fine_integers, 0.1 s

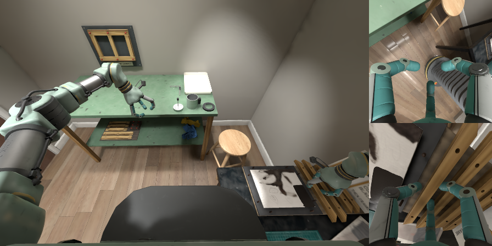R 304 -641 780, 0 0 -100, 1 -100 0, 42, tips 0 -29 146, 25 14 147, -25 15 147. L 630 195 975, -1 -42 -91, -1 -91 42, 46, tips 0 31 133, 27 -16 133, -27 -15 133. Base. Head 0 47. Camera 105 -3 1450, 68 0 -74, -1 -100 0
30369,-64139,77977,31382,110,-15,4179,0,-2894,14644,2497,1441,14702,-2482,1484,14668,63020,19521,97498,27065,-105,-57,4614,0,3117,13278,2678,-1554,13289,-2698,-1542,13260,0,0,0,-81,8241

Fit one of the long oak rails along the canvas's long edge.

30374,-64162,77997,31384,106,-13,3227,0,-2415,14643,2168,1273,14655,-2089,1187,14667,63014,19527,97499,27046,-105,-59,4626,0,3089,13305,2685,-1569,13283,-2645,-1543,13282,0,4,0,-96,8241
